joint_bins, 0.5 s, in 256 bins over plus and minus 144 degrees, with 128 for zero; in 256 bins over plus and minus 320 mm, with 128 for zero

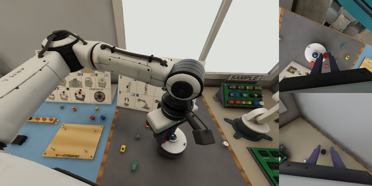R joints 94 53 -116 42 -94 46 39, 640 -673 75, 43 -40 -81, -67 -74 0, 44. L joints 96 13 -90 112 97 -89 144, 325 -7 118, -1 0 -100, -70 71 0, 24. Torso joints 320. Base. Head 18 44. Camera 148 25 493, 69 22 -69, 31 -95 0

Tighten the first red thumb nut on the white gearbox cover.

128 128 128 128 128 128 128 88 126 128 126 128 125 129 128 2 128 128 128 128 128 128
